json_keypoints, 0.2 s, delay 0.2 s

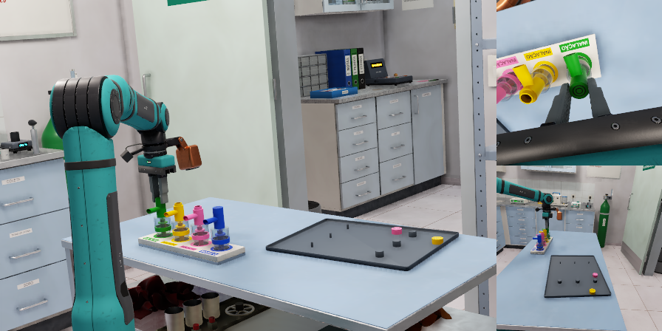R 549 351 128, 0 0 -100, 9 100 0, 26. Camera -708 -1081 530, 74 65 -17, 64 -76 -8
{"arm": {"points": [548.6, 350.8, 248.3, 546.9, 328.2, 128.2, 550.8, 373.9, 128.3]}}

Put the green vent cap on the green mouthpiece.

{"arm": {"points": [548.3, 350.9, 248.6, 546.1, 321.7, 128.6, 551.1, 380.3, 128.7]}}
